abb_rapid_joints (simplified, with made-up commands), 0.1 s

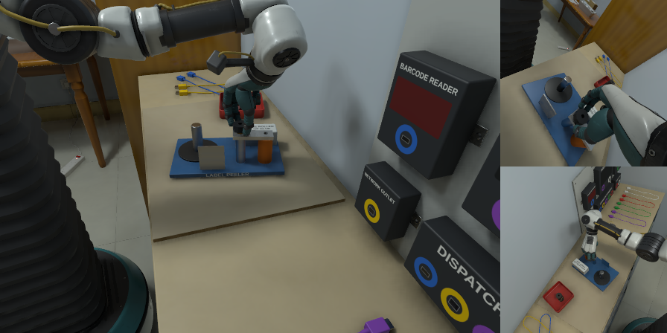R joints 55 17 43 47 -107 -98, 557 -297 116, 0 0 -100, -7 100 0, 34, tips 15 22 124, 24 71 125, 6 71 125, -10 40 66, -21 39 59. Torso joints 436. Base. Camera 311 -850 443, 36 73 -59, 90 -43 1
MoveAbsJ [55.2,17.0,42.7,46.9,-106.9,-97.7], v10, fine, tool0;
g_MoveTo 34.3;
Set_thumb [15.0,22.0,124.3];
Set_index [23.9,71.1,125.2];
Set_middle [5.9,71.4,125.5];
Set_ring [-9.8,40.3,66.2];
Set_little [-21.5,38.9,59.5];
Set_torso [436.3];
Set_base [0.0,0.0,0.0];

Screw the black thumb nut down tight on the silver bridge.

MoveAbsJ [55.1,16.9,42.8,46.8,-106.9,-97.5], v10, fine, tool0;
g_MoveTo 25.6;
Set_thumb [15.0,27.0,124.3];
Set_index [23.9,67.1,125.2];
Set_middle [5.9,66.4,125.5];
Set_ring [-9.9,40.4,65.6];
Set_little [-21.2,38.9,59.5];
Set_base [0.0,-0.2,0.0];
